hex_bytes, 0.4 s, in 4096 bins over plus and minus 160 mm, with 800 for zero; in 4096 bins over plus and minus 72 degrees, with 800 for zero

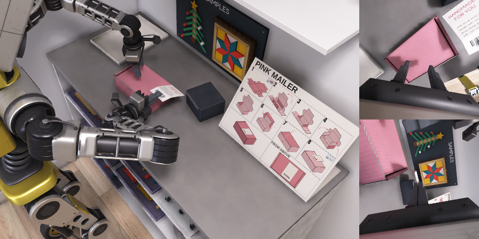R -90 960 920, 65 14 75, 11 -99 9, 0. L -165 947 1052, 6 99 8, -11 9 -99, 47. Base. Camera 1090, -1 77 64, 100 1 0

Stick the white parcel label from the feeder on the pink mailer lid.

D2D7CB887813827802FF89287778107E47E25789FC800800800
